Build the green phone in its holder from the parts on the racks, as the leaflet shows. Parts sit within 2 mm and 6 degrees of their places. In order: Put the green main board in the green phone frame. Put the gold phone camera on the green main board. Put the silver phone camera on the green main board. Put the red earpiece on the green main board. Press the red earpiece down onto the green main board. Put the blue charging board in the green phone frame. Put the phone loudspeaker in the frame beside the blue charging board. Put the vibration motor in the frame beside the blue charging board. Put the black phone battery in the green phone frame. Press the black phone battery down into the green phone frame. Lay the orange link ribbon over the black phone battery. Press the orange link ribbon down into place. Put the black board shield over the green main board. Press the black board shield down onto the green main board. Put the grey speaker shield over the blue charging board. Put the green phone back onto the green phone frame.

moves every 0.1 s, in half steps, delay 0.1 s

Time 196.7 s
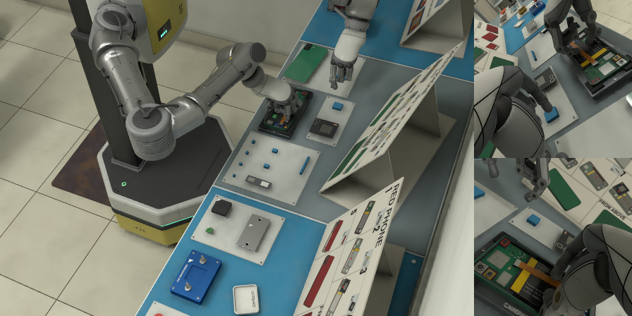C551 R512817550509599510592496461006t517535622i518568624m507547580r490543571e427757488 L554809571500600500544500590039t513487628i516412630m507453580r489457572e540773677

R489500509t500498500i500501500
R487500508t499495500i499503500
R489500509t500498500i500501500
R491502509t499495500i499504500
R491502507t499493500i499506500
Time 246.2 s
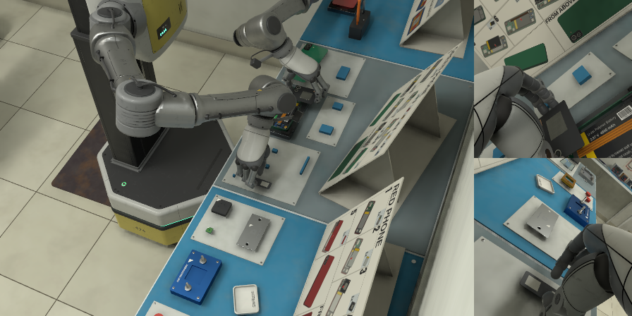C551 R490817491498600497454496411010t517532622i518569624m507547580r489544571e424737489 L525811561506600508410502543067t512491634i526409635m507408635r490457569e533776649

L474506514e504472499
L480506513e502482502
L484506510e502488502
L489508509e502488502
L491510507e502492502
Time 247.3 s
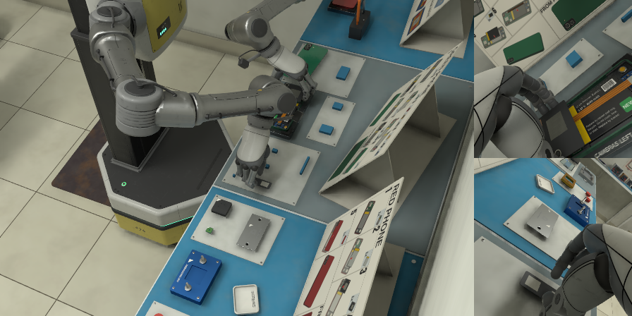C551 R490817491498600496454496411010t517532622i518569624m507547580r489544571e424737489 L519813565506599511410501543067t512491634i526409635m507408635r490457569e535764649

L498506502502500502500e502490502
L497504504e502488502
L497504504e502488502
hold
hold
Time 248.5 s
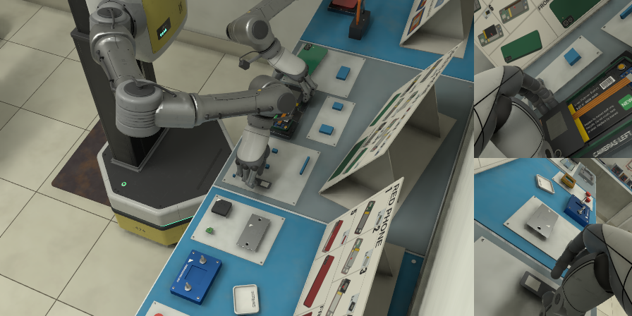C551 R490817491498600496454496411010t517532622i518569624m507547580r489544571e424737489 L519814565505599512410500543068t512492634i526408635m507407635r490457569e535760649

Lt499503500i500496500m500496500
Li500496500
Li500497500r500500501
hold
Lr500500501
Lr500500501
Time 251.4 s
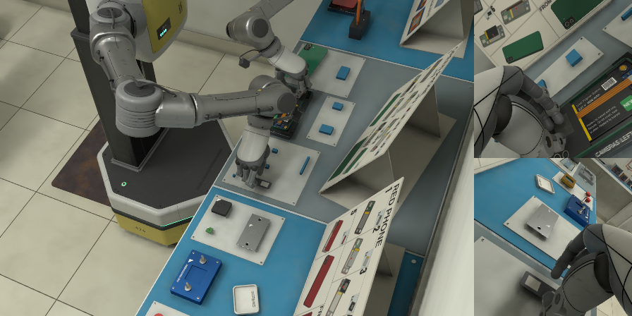C551 R490817491498600496454496411010t517532622i518569624m507547580r489544571e424737489 L519813566505599512410500543012t516463633i525435635m507435635r490457571e535759649

Li500498501
Lt499503501r500500501
L498502502
L498504502
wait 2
L497504504i501499500
hold
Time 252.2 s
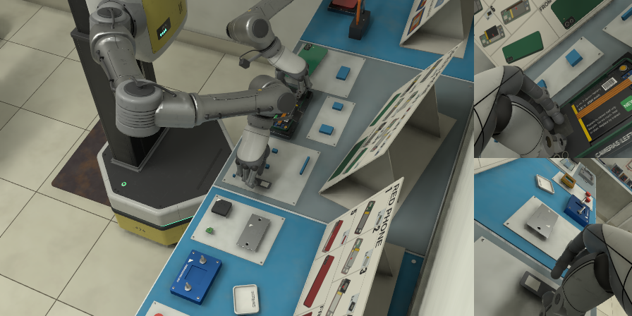C551 R490817491498600496454496411010t517532622i518569624m507547580r489544571e424737489 L519813565505599512409500543014t516465634i525435636m507434635r489457571e535760649

L497504504
L497504506
Li500498500
hold
hold
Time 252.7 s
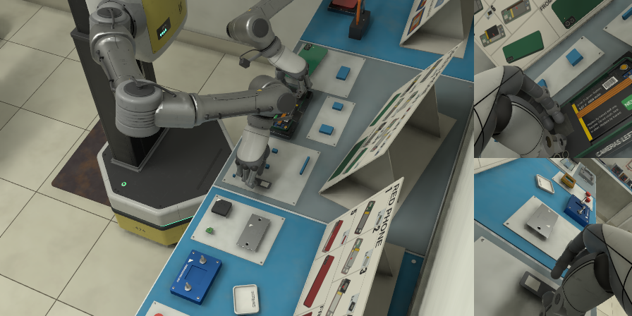C551 R490817491498600497454496411010t517532622i518569624m507547580r489544571e424737489 L519813566505599511410500543014t516464634i526434635m507434635r489457571e536760650

L497506504
hold
L497508504
L497510504
Li500499501
L497512506
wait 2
L497508504
L496506501
Li500498501
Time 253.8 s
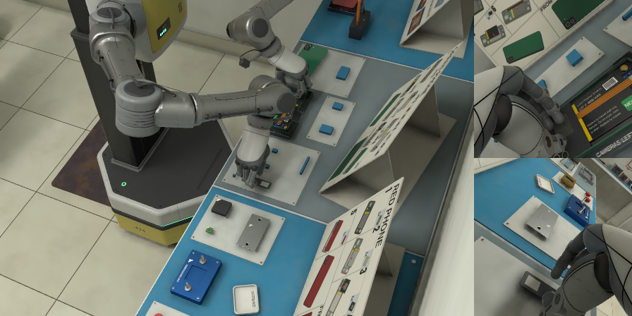C551 R490817491498600496454496411010t517532622i518569624m507547580r489544571e424738489 L519813566506599511410501543014t516465634i525435635m507434635r489457571e536760650

L496504499
L494504499i501497501
hold
L496498501
L496494501
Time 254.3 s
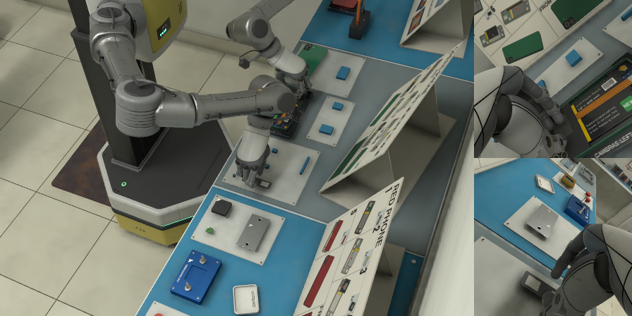C551 R490817491498600496454496411010t517532622i518569624m507547580r489544571e424738489 L519813565506599511409500542014t516465634i525434635m507434635r489457571e535760649

L498494502i500499500
Li500501499
Li500502499
hold
L497500504
L497496506
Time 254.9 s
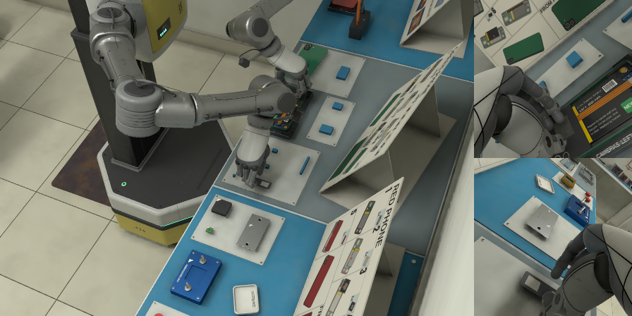C551 R490817491498600496454496411010t517532622i518569624m507547580r489544571e424737489 L519812565505599512410500543014t516465634i526434635m507434635r489457571e535759649

L497492508t500502500i500498500m500497500e501496506
L500490512t499506500i500494500m500494500e505488511
L501492518t499509500i500491500m500491500e506482517
Re527518508 L505494525498500502500t498510500i500490500m500490500e508480527
L509488534496502501500t498511500i500489500m500489500
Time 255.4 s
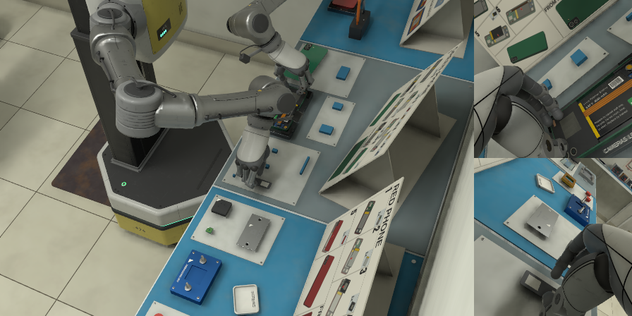C551 R490817491498600497454496411010t517532622i518569624m507547580r489544571e424738489 L520810568505599511410500543029t515472634i526427635m507427635r489457571e536755651

L513492548496504501500t498511500i500489500m500489500
L516498561495506503500t498511500i500489500m500489500e518508575
L519498563495506503500t498511500i500489500m500490500
L519498565493506503500t498511500i500489500m500490500
L519498565493506503500t498511499i500490500m500489500
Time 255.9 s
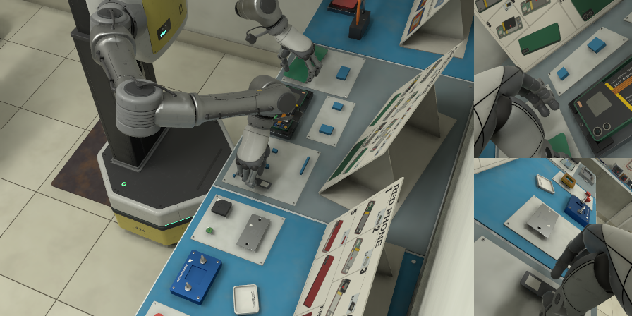C551 R490817491498600497454496411010t517532622i518569624m507547580r489544571e424738489 L525808582504600506412501547064t512489634i526409635m507409635r489457571e540752668

L519502565495506503500
L519506563495506503500e500530589
Re529510506 L520510561495506503500t500501500
L515514551495504503500
L509516538496504501500
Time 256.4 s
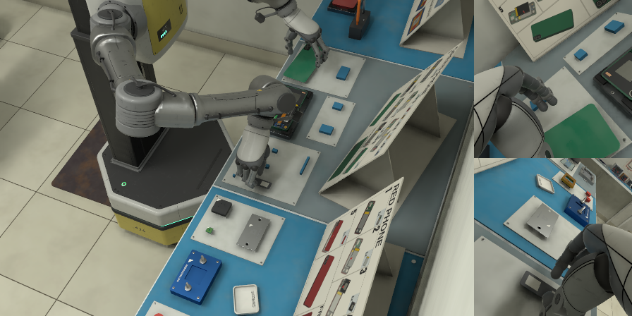C551 R490816491498600496454496411010t517532622i518569624m507547580r489544571e424738489 L531809598501600500414501552081t511498633i526401635m507400635r489457571e541755693

L505524525
L502520514
L499518508
L499516504
L498512502
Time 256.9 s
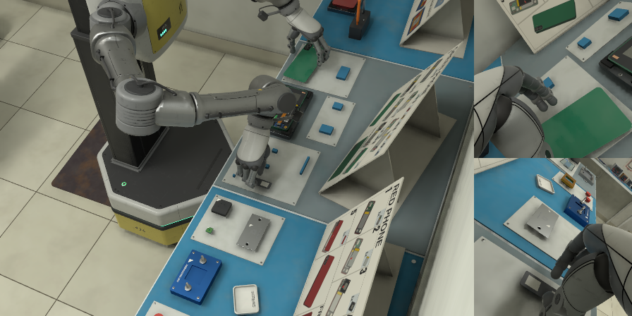C551 R490817491498600496454496411010t517532622i518569624m507547580r489544571e424737489 L532814603501600499415501553081t511498634i526401635m507400635r489457571e540759702

L498508502
hold
hold
hold
R500506502
R500510502
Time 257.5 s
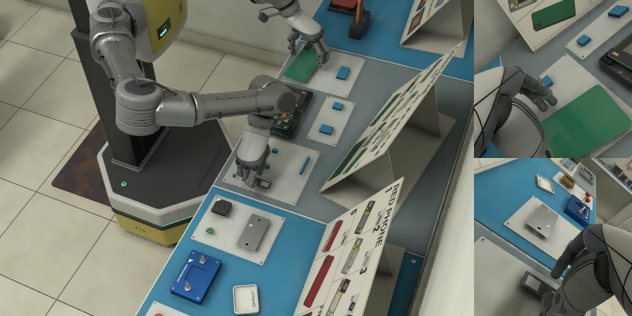C551 R490817491498600496454496411010t517532622i518569624m507547580r489544571e424737489 L532815603501600499415501553081t511498634i526401635m507400635r489457571e539760702

R500512502
R500512502
R498508502
R498506502
hold
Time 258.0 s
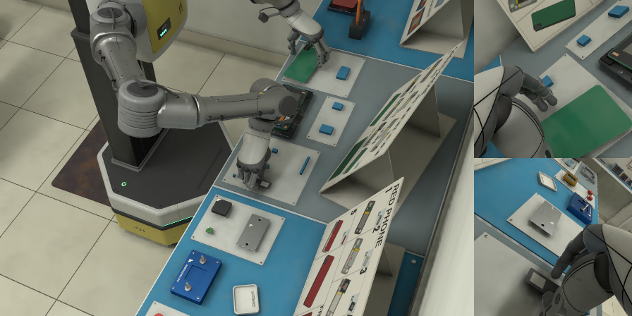C551 R491819491498600496454496411010t517532622i518569624m507547580r489544571e425738489 L532815603501600499415501553081t511498634i526401635m507400635r489457571e539760702

hold
hold
hold
hold
R498498502
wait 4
R499500506t500502500i500498500
Rt501505500i500495500
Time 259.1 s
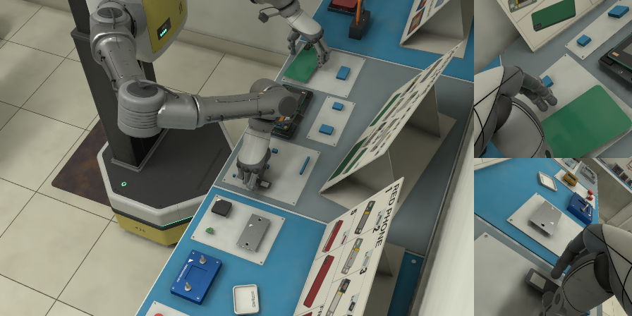C551 R491819491498600496454496411010t517532622i518569624m507547580r489544571e425738489 L532815603501600499415501553081t511498634i526401635m507400635r489457571e539760702

Rt501505500
Rt501505500i501495500
Rt501505500i500499500
Rt501506500
Rt501506500i500500499
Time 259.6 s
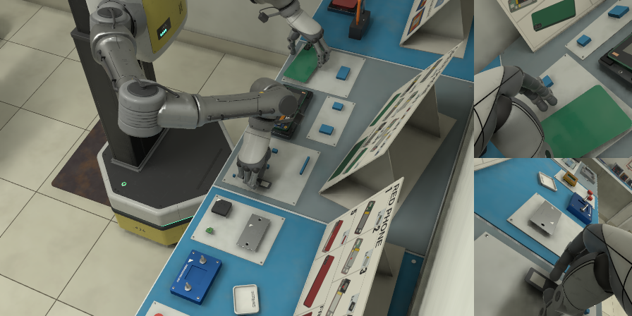C551 R491819491498600496454496411002t518538623i519565625m507547580r489544571e425738489 L532815603501600499415501553081t511498634i526401635m507400635r489457571e539760702

Rt501505500
Rt500501499i500498499
Rt500501499i500496499m500500498r500500498
Rt500501499i501495499m500500497r500500497
Rm500500497r500500497
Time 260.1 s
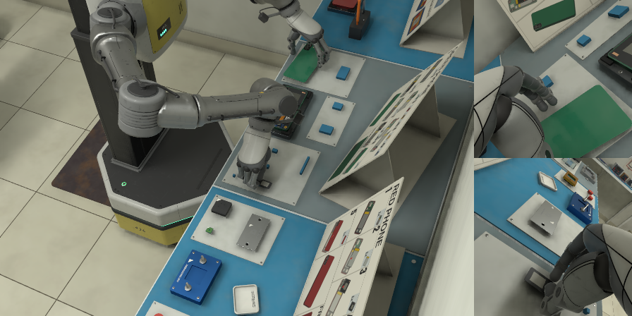C551 R491819491498600496454496411000t519543622i519564623m507547579r489544571e425738489 L532815603501600499415501553081t511498634i526401635m507400635r489457571e539760702

Rt500500501i500500501m500500502r500500502
R498500502t500502501i500498501
R496500499i500496501
hold
R496502499i500499500
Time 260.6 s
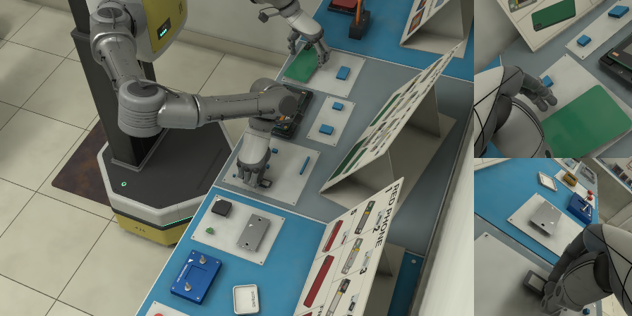C551 R491819491498600496454496411000t519545623i519559624m507546580r489544571e425738489 L532815603501600499415501553081t511498634i526401635m507400635r489457571e539760702

R496502497t500504498i500497498m500500499r500500498
Rm500500497r500500497
R496502499r500500497
Rm500500497r500500497
Rm500500497r500501497
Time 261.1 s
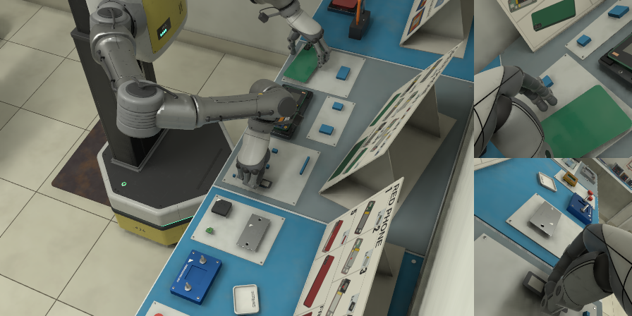C551 R490819490498600496454496411000t519546622i519558623m507547577r489544569e424738489 L532815603501600499415501553081t511498634i526401635m507400635r489457571e539760702

Rt500504499
Rm500501498
Rt501505499i501496499
R498496502t501505498i501496498m500501498r500500498
R498492502
R499492504t500500499i500499499m500499500r500500501
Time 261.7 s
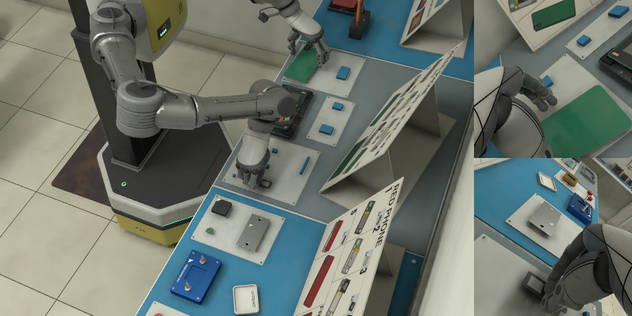C551 R490819490498600496454496411000t519546623i520558624m507548573r489545565e424738489 L532815603501600499415501553081t511498634i526401635m507400635r489457571e539760702

R501496508t499492500i499506500m500500502r500499504
R502498512t498487501i499510500m499499507r500499506
R502500512t498488500i499510500r500499505
R501502508m500499504
Rm500500502
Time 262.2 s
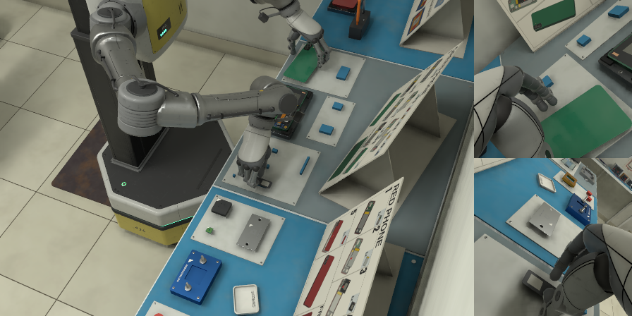C551 R491818492498600496454496411006t517535623i519567623m507547579r489543570e425738489 L532815603501600499415501553081t511498634i526401635m507400635r489457571e539760702

hold
hold
R497506504
R497508504
R498508502
R498506502
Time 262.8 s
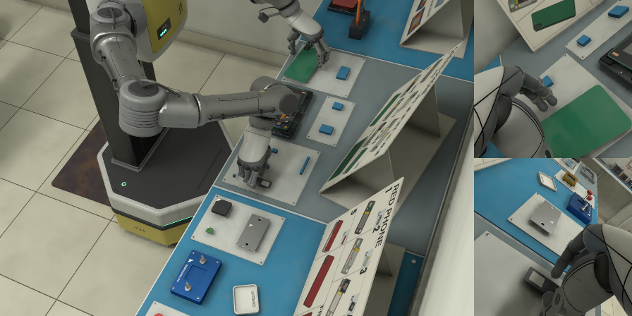C551 R491819492498600496454496411010t517532622i518570623m507547580r489543571e426738489 L532815603501600499415501553081t511498634i526401635m507400635r489457571e539760702

hold
hold
hold
Rt501503500i500497500
Rt501505500i500495500
hold
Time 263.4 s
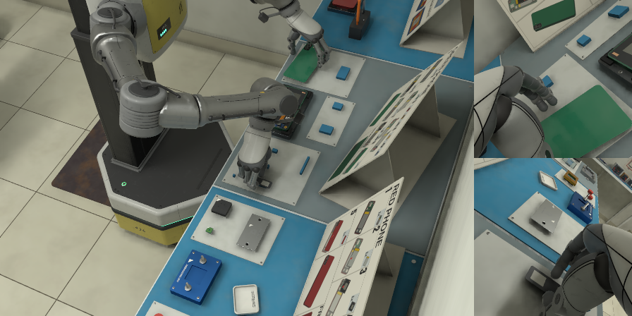C551 R491820492498600496454496411008t517534622i518568624m507547580r489543571e426739489 L532815603501600499415501553081t511498634i526401635m507400635r489457571e539760702

Rt501505500i500495500
Rt500502499i500498499
Rt500505498i501495497m500500497r500501498
Rt500505498r500500497
Rt500506498i501494497m500500496r500500497
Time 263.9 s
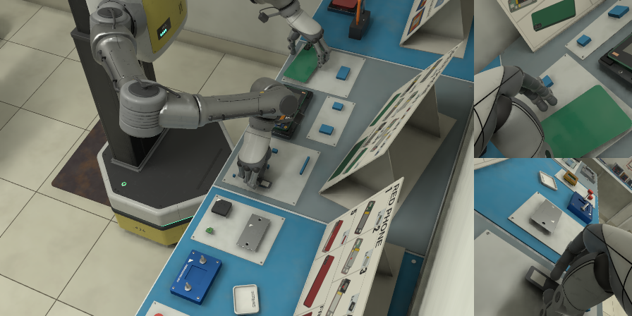C551 R491820492498600496454496411005t517535622i518567624m507547579r489544570e426739489 L532815603501600499415501553081t511498634i526401635m507400635r489457571e539760702

Ri501494498m500500497r500500497
Rm500500497r500500497
Rm500500497r500500497
hold
Rm500500497r500501497
hold
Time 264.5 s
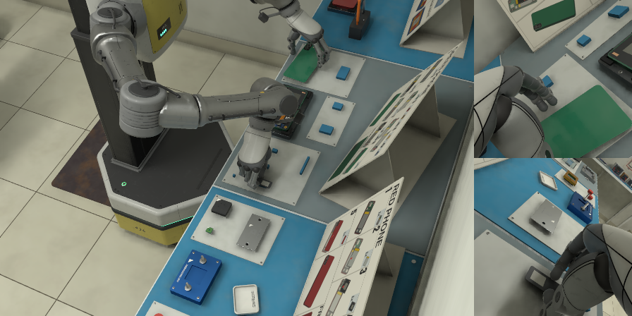C551 R491820492498600496454496411005t517535622i519567624m507547573r489544565e426739489 L532815603501600499415501553081t511498634i526401635m507400635r489457571e539760702

R498498502
Rm500501498r500501499
R497496504
R497496504
R500496502
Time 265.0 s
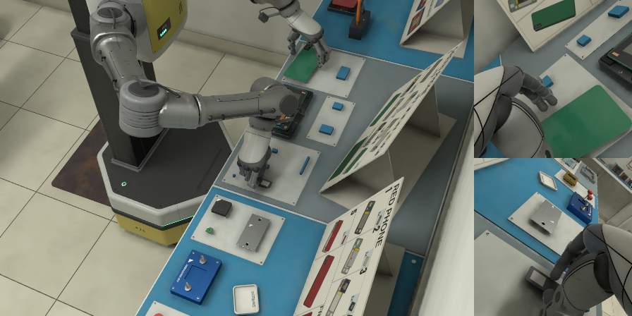C551 R491819492498600496454496411006t517535622i519567624m507548570r489545562e426739489 L532815603501600499415501553081t511498634i526401635m507400635r489457571e539760702

R500496502
hold
hold
hold
R498496502
R497490504
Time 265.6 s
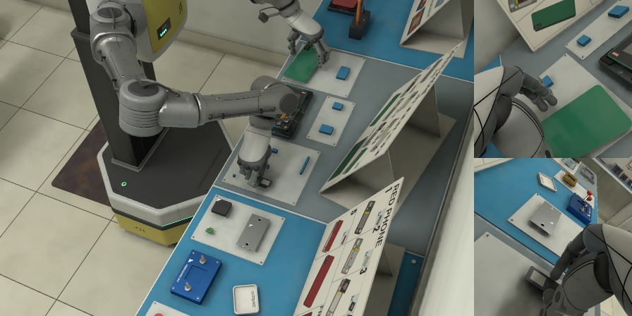C551 R491818492498600496454496411006t517535622i519567624m507548570r489545562e426738489 L532815603501600499415501553081t511498634i526401635m507400635r489457571e539760702

R497484506
R499482508
R502482516
R506482529e544494518
R511484548e561480529
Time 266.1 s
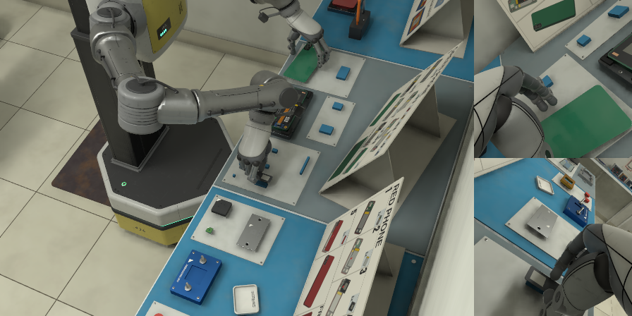C551 R492814494499600496454496411006t517535622i519567624m507548570r489545562e426736490 L532815603501600499415501553081t511498634i526401635m507400635r489457571e539760702

R515488563e572476536
R519494569500498502500e575484541
R519496567e575488543 L496502501
R519498567
R519498569e572498545
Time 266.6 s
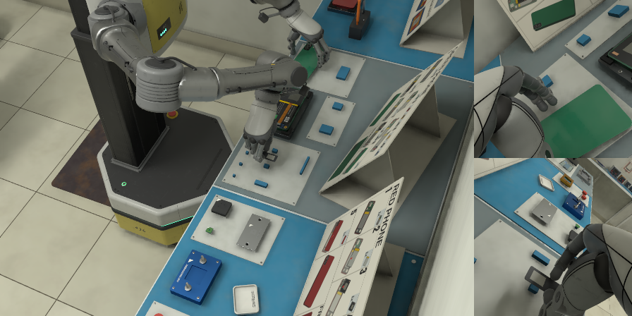C551 R496812509498600496455495411006t517535622i519567624m507548569r489545562e438728497 L532815603501600499415501553081t511498634i526401635m507400635r489457571e539760702

R517502569e572494551
R517502567500498500500
R517502567
R517504565e562510547
R513504554e556500550
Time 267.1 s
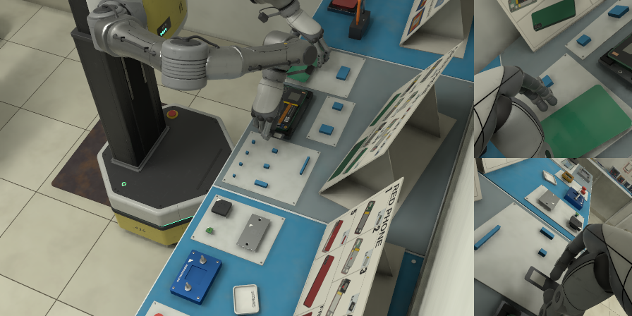C551 R502812527498600495456495410006t517535622i519567624m507548569r489545562e451724507 L532815603501600499415501553081t511498634i526401635m507400635r489457571e540760702

R508504542500500500500
R506506531
R503508523
R502508516
R500506512
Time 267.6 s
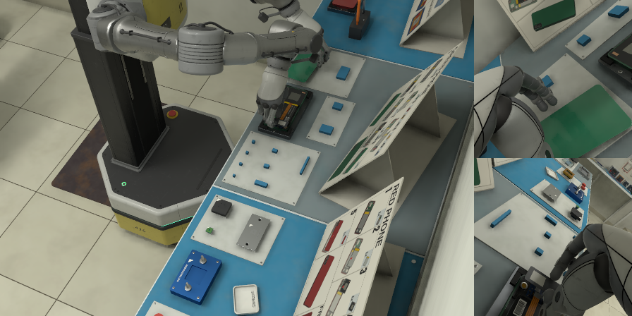C551 R505813538498600495456495410006t517535622i519567624m507548569r489545562e459723515 L532815603501600499415501553081t511498634i526401635m507400635r489457571e539760702

R499506508
R499506504
hold
R498502502
hold
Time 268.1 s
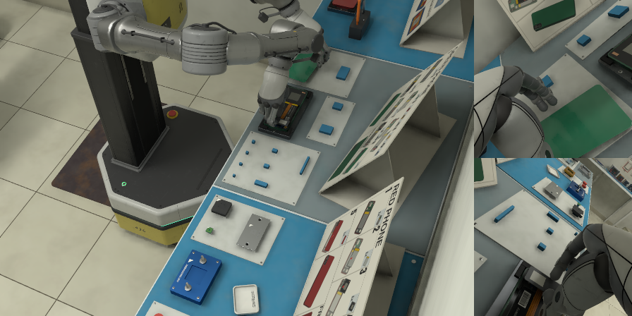C551 R506814540498600495456495410006t517535622i519567624m507548569r489545562e461724516 L532815603501600499415501553081t511498634i526401635m507400635r489457571e539760702

hold
R496504501498500498500
R496508501498498498500
R498508502498498498500
R498508502
hold
